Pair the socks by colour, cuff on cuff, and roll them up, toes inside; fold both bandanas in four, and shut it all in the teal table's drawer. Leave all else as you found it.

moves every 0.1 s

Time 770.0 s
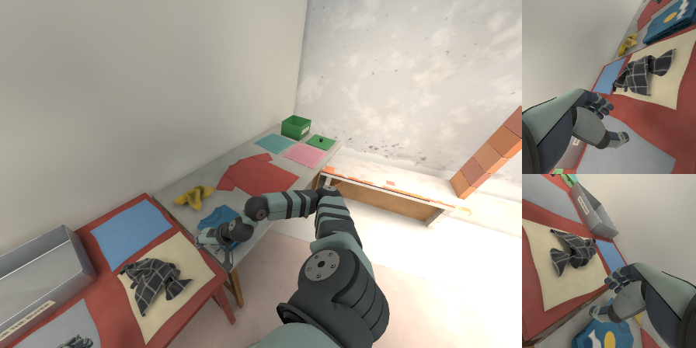C541 R463647326484598506408483534044t512511605i518568605m503568605r489568602e560602335 L400646265494599516533517407044t512489605i517432606m503432605r490431602e392596168 E455541

E651524
E645523
E628521
E602516
E568511
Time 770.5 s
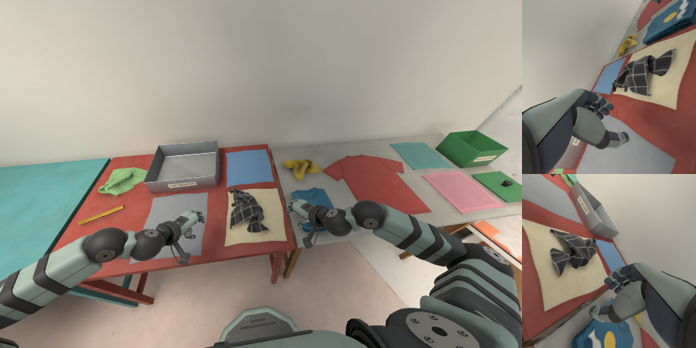C547 R535644328492598515452483586044t512511605i518568605m503568605r489568602e614600271 L447644323505599516465517408044t512489605i517432606m503432605r490431602e378593253 E495547

hold
hold
hold
hold
hold
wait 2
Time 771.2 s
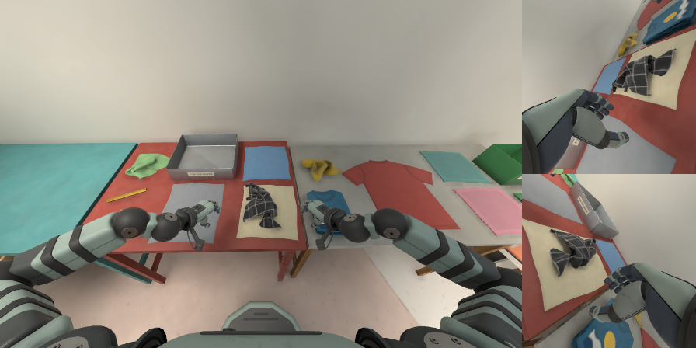C548 R543644324493598516459483590044t512511605i518568605m503568605r489568602e617600262 L455644327507599516458517411044t512489605i517432606m503432605r490431602e380593264 E500548

R496502505503495502500
R492504511506490505500e504498491
R492504513508489506500e505496492
R493503513508489506500e502499496
R492504513508488506500
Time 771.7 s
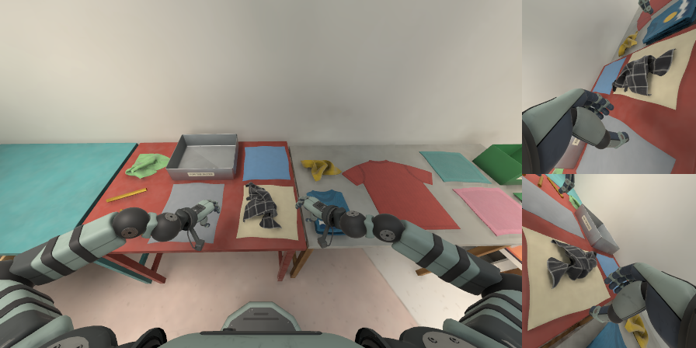C548 R539646330482596523447471580044t512511605i518568605m503568605r489568602e619599259 L455644327507599516458517411044t512489605i517432606m503432605r490431602e380593264 E500548

R492504513508489506500
R492504513508489505500
R491504513508488505500
R491504513508488506500
R491505512507489506500
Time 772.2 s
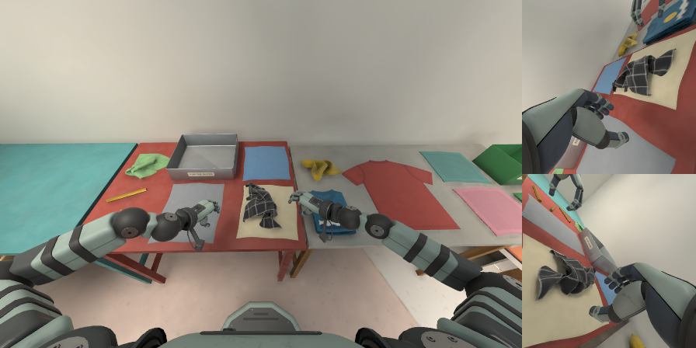C548 R533649339465588532435453559044t512511605i518568605m503568605r489568602e616604260 L455644327507599516458517411044t512489605i517432606m503432605r490431602e380593264 E500548

R490507512507490507500
R489509511506491508500
R488510510505491508500
R487510511505491508500
R487510511505491508500
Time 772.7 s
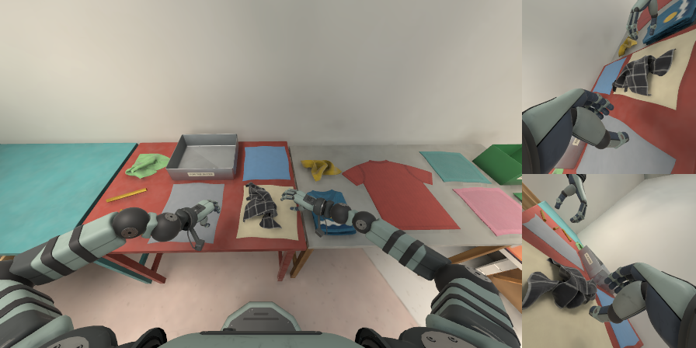C548 R526654346446578532434437541044t512511605i518568605m503568605r489568602e609612266 L455644327507599516458517411044t512489605i517432606m503432605r490431602e380593264 E500548

R488511511505491508500
R488511511505492508500
R488510511505492508500
R493506506503495505500
R498501501
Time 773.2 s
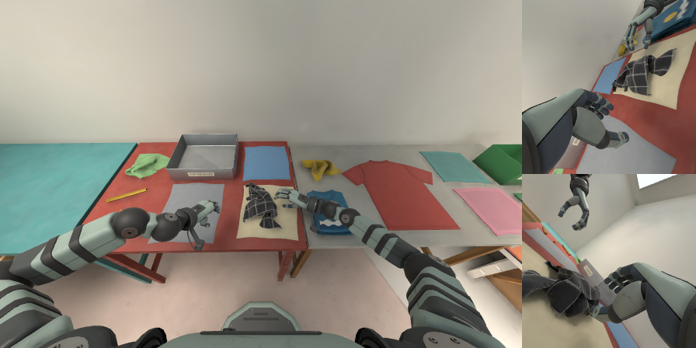C548 R520658351433568530438427528044t512511605i518568605m503568605r489568602e600618274 L455644327507599516458517411044t512489605i517432606m503432605r490431602e380593263 E500548

hold
hold
R501499499500500500500
hold
R498500499
R493500499
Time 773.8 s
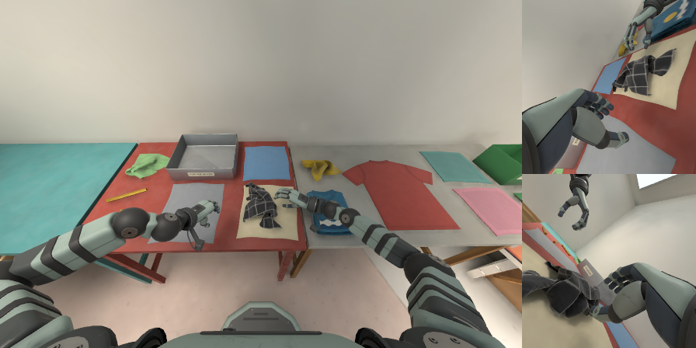C548 R520658351433568530438427528044t512511605i518568605m503568605r489568602e599618274 L455644327507599516458517411044t512489605i517432606m503432605r490431602e380593264 E500548

R490500499
R490500499
R490501499
R490501500e492506503
R492501500
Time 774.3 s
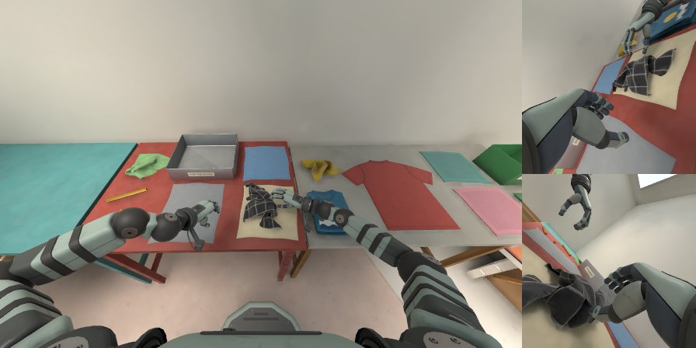C548 R515659351433568530438427528044t512511605i518568605m503568605r489568602e596620275 L455644327507599516458517411044t512489605i517432606m503432605r490431602e380593264 E500548

R495503499
R498504499
R498504499
R497503500
R495501500
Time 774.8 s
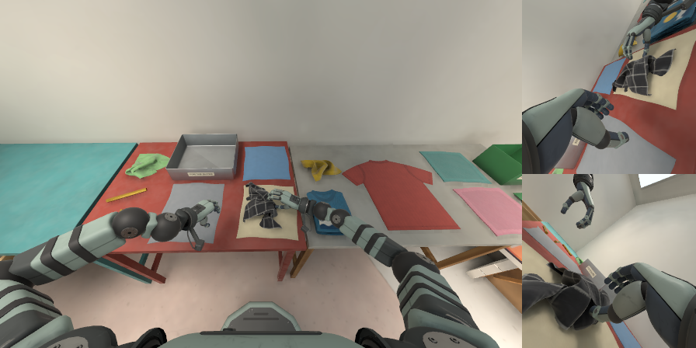C548 R512661351433568530438427528044t512511605i518568605m503568605r489568602e594621276 L455644327507599516458517411044t512489605i517432606m503432605r489431602e380593264 E500548

R493499499
R493499499
R494499499
hold
hold
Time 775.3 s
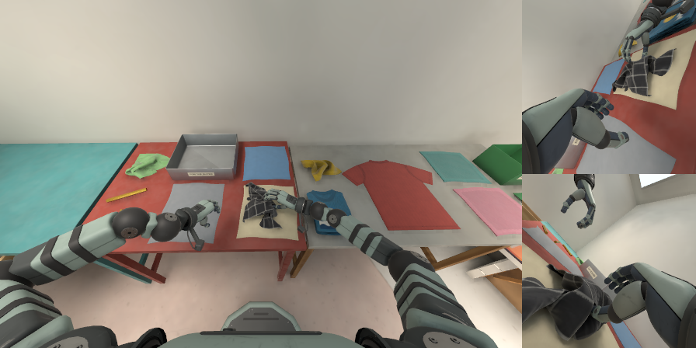C548 R509661351433568530438427528044t512511605i518568605m503568605r489568602e593621277 L455644327507599516458517411044t512489605i517432606m503432605r490431602e380593264 E500548

hold
R501500499
R502502499
R502503499500499500500
R501503499
R498502500
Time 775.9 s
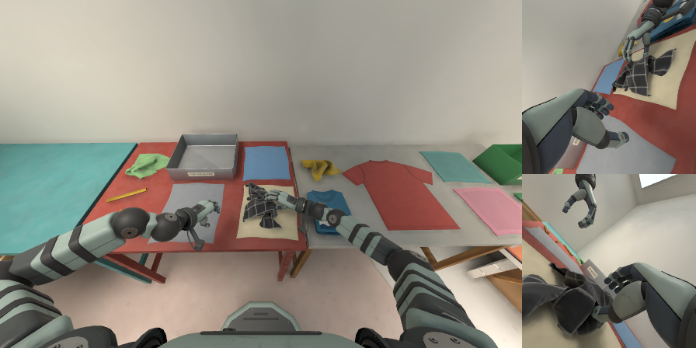C548 R510662351433568529438427528044t512511605i518568605m503568605r489568602e593621277 L455644327507599516458517411044t512489605i517432606m503432605r490431602e380593264 E500548

R496501500
R495501500
R495501500
R494500500
R495500500
